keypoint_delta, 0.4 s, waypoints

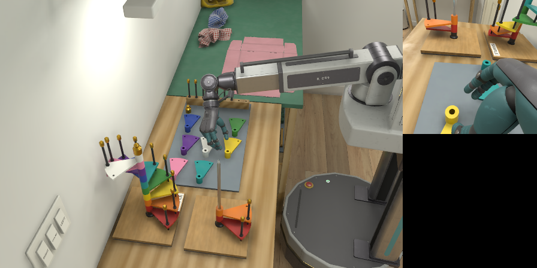R 36 1070 1142, 43 87 -25, -51 1 -86, 48, tips 15 16 122, 23 79 123, 6 78 123, -8 31 78, -18 32 70. Base. Camera 1966, -3 67 74, 100 4 0

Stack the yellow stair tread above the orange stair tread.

R517537488493500487508500512t500506500i500491500m500490500r500500500l500500500 B500500500
